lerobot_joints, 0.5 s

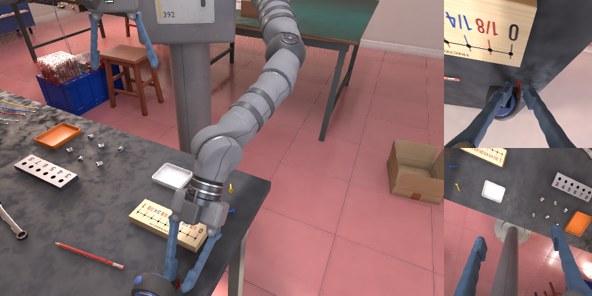R joints 95 40 -74 124 -123 130 -142, 393 -137 287, 0 0 -100, 0 -100 0, 124. L joints 71 6 -87 45 77 -44 27, 794 -10 23, 56 -32 -77, 50 87 0, 22. Camera 1103 52 562, -79 5 -61, 6 100 0
{"right_j1.pos": 95.0, "right_j2.pos": 40.2, "right_j3.pos": -74.2, "right_j4.pos": 123.5, "right_j5.pos": -123.2, "right_j6.pos": 130.3, "right_j7.pos": -141.7, "right_grip.pos": 100, "left_j1.pos": 70.8, "left_j2.pos": 6.3, "left_j3.pos": -87.2, "left_j4.pos": 44.7, "left_j5.pos": 77.0, "left_j6.pos": -44.1, "left_j7.pos": 27.1, "left_grip.pos": 18}

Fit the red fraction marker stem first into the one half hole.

{"right_j1.pos": 95.0, "right_j2.pos": 40.3, "right_j3.pos": -74.2, "right_j4.pos": 123.5, "right_j5.pos": -123.2, "right_j6.pos": 130.3, "right_j7.pos": -141.7, "right_grip.pos": 100, "left_j1.pos": 70.7, "left_j2.pos": 6.2, "left_j3.pos": -87.1, "left_j4.pos": 44.3, "left_j5.pos": 77.1, "left_j6.pos": -44.0, "left_j7.pos": 26.8, "left_grip.pos": 0}
